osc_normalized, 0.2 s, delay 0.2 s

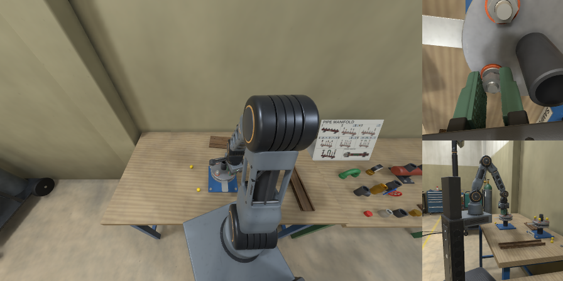R 321 -90 975, 0 0 -100, 100 -7 0, 18. Base. Head -21 48. Camera 14 138 1610, 63 -24 -74, -36 -93 0

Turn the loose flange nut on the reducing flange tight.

[0.001, 0.000, 0.000, 0.006, 0.012, -0.650, 0.99, 0.000, 0.000, 0.000, 0.000, 0.000]
